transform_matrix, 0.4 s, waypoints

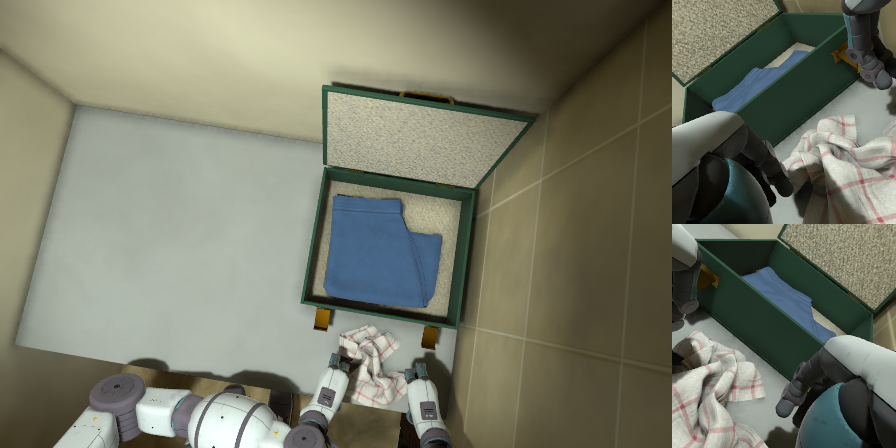R 235 -520 102, 0 0 -100, 100 -2 0, 44, tips 21 26 153, 30 90 154, 6 90 154. L 259 -325 88, -1 0 -100, -94 33 1, 36, tips 22 -29 153, 30 -86 155, 6 -86 154. Base. Camera 467 -339 1330, 15 0 -99, -2 -100 0
right matrix: 0.019 1.000 0.004 0.235 1.000 -0.019 0.001 -0.520 0.002 0.004 -1.000 0.102; gripper: 0.044; thumb: 0.021 0.026 0.153; index: 0.030 0.090 0.154; middle: 0.006 0.090 0.154
left matrix: -0.334 -0.943 -0.006 0.259 -0.943 0.334 0.004 -0.325 -0.002 0.007 -1.000 0.088; gripper: 0.036; thumb: 0.022 -0.029 0.153; index: 0.030 -0.086 0.155; middle: 0.006 -0.086 0.154
base: 0.000 0.000 0.000

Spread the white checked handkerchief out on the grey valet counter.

right matrix: -0.134 0.991 0.018 0.245 0.991 0.134 0.002 -0.509 0.000 0.018 -1.000 0.071; gripper: 0.045; thumb: 0.021 0.025 0.153; middle: 0.006 0.091 0.154
left matrix: -0.452 -0.892 0.001 0.258 -0.892 0.452 -0.005 -0.333 0.004 -0.004 -1.000 0.058; thumb: 0.021 -0.029 0.153
